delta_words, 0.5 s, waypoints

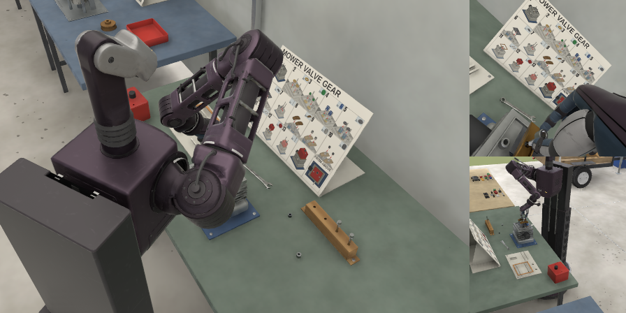R -56 865 918, 3 100 3, 86 -4 50, 2, tips 13 28 104, 13 50 105, 5 37 56, -8 34 50, -18 34 45. Base. Camera 1080, 1 70 71, 100 -1 0

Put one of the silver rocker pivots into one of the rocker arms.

R right 1 down 3 near 2 tipaway 0 close 2t500507498i501494498m500500501r500500500l500500501
